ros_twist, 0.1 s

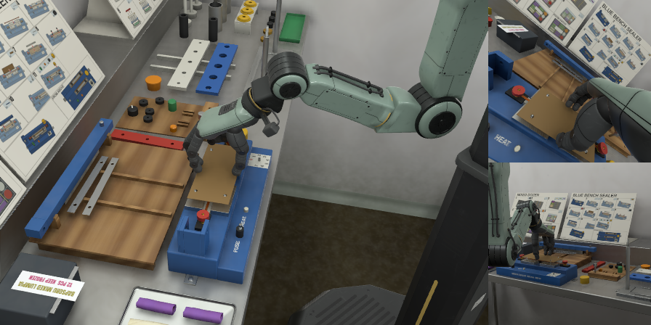R 309 379 106, 1 1 -100, 77 64 1, 63, tips 20 16 149, 31 97 150, 8 100 150, -14 52 67. Base. Camera -379 912 855, 57 -50 -65, -63 -77 4

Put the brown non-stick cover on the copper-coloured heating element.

twist: {linear: {x: 0.003, y: 0.011, z: -0.002}, angular: {x: 0.00, y: 0.00, z: 0.00}}
gripper: {position: 0.049}
thumb: {thumb_x: 0.000, thumb_y: 0.000, thumb_z: 0.000}
index: {index_x: 0.000, index_y: 0.000, index_z: 0.000}
middle: {middle_x: 0.000, middle_y: 0.000, middle_z: 0.000}
ring: {ring_x: 0.000, ring_y: 0.000, ring_z: 0.000}
cmd_vel: {linear: {x: 0.000, y: 0.000}, angular: {z: 0.00}}
